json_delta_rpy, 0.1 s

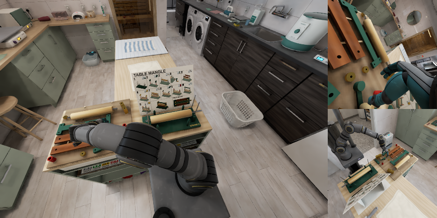R 385 388 108, 4 -25 -97, 99 16 0, 59, tips 12 3 105, 18 75 105, 3 75 105. Base. Head -13 52. Camera 12 143 685, 60 -14 -79, -23 -97 0

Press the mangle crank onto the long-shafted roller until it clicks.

{"arm": {"position": {"x": 0.2, "y": 0.0, "z": -6.4}}}
